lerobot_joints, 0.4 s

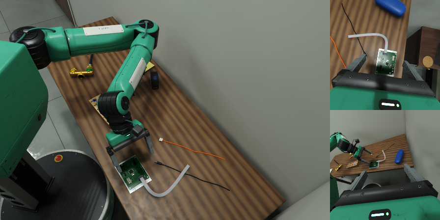R joints 18 57 23 126 -72 87 -4, 454 -336 298, 43 74 -51, 78 -59 -20, 110. L joints 82 36 -86 130 -118 74 51, 475 27 105, 34 -35 -87, -71 -71 0, 110. Torso joints 512. Camera 619 -308 834, -9 60 -79, 98 19 3
{"right_j1.pos": 17.9, "right_j2.pos": 56.7, "right_j3.pos": 23.2, "right_j4.pos": 125.7, "right_j5.pos": -72.2, "right_j6.pos": 86.7, "right_j7.pos": -4.3, "right_grip.pos": 100, "left_j1.pos": 82.0, "left_j2.pos": 36.2, "left_j3.pos": -86.0, "left_j4.pos": 129.9, "left_j5.pos": -117.8, "left_j6.pos": 74.2, "left_j7.pos": 50.8, "left_grip.pos": 100, "t1.pos": 512.1}

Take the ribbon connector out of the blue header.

{"right_j1.pos": 17.9, "right_j2.pos": 56.6, "right_j3.pos": 23.2, "right_j4.pos": 125.7, "right_j5.pos": -72.2, "right_j6.pos": 86.7, "right_j7.pos": -4.3, "right_grip.pos": 100, "left_j1.pos": 82.0, "left_j2.pos": 36.2, "left_j3.pos": -86.0, "left_j4.pos": 129.9, "left_j5.pos": -117.7, "left_j6.pos": 74.2, "left_j7.pos": 50.8, "left_grip.pos": 73, "t1.pos": 512.1}
